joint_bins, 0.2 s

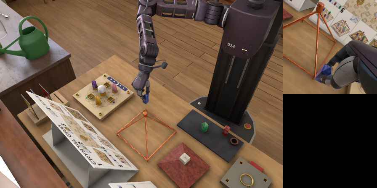R joints 108 64 -120 109 64 -44 67, 530 -237 94, 2 21 -98, 100 -8 0, 7, tips 12 25 104, 13 52 106, 6 38 53, -8 35 47, -18 35 43. Torso joints 571. Base. Camera 1073 186 881, -52 -42 -75, -59 81 -5

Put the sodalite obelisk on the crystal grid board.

126 134 129 100 155 138 88 0 128 128 128 128 128 128 128 128 128 128 128 128 128 128 128 128 128 128 128
